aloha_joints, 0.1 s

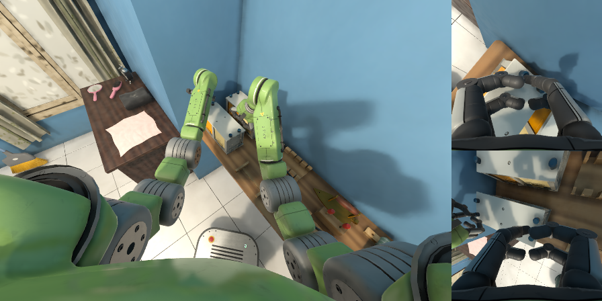R joints -21 12 51 68 136 131 -82, 605 22 1049, 41 22 -88, -45 -80 -41, 0, tips 0 0 147, 18 11 108, -18 11 108, -18 -11 108. L joints -1 33 34 44 18 -102 -151, 746 240 982, 43 22 -87, 90 -9 43, 0, tips 1 0 146, 18 -11 108, -18 -11 108, -18 11 108. Torso joints 716. Base. Camera 99 11 1550, 54 9 -84, 17 -99 0
[-0.023, 0.576, 0.586, 0.770, 0.320, -1.784, -2.632, 0.00, 0.001, 0.000, 0.146, 0.018, -0.011, 0.108, -0.018, -0.011, 0.108, -0.018, 0.011, 0.108, -0.370, 0.210, 0.896, 1.194, 2.370, 2.287, -1.439, 0.00, 0.000, 0.000, 0.147, 0.018, 0.011, 0.108, -0.018, 0.011, 0.108, -0.018, -0.011, 0.108, 0.716, 0.000, 0.000, 0.000]

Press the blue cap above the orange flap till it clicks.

[-0.016, 0.587, 0.553, 0.748, 0.314, -1.751, -2.648, 0.00, 0.000, -0.001, 0.147, 0.018, -0.011, 0.108, -0.018, -0.011, 0.108, -0.018, 0.012, 0.109, -0.368, 0.225, 0.886, 1.181, 2.376, 2.280, -1.435, 0.00, 0.000, 0.000, 0.147, 0.018, 0.011, 0.108, -0.018, 0.011, 0.108, -0.018, -0.011, 0.108, 0.715, 0.000, 0.000, 0.000]
